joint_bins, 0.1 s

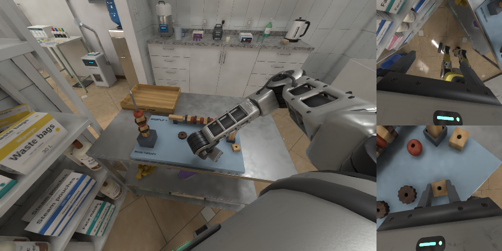R joints 77 44 -120 118 -132 92 159, 342 -273 43, 17 -51 -85, -95 -32 1, 33. L joints -5 125 35 120 133 -93 44, 299 271 421, 0 0 -100, 0 -100 0, 110. Torso joints 452. Head -26 47. Camera 112 -35 545, 62 -30 -73, -44 -90 0

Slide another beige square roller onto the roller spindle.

128 128 128 128 128 128 128 47 128 128 128 128 128 128 128 255 128 128 128
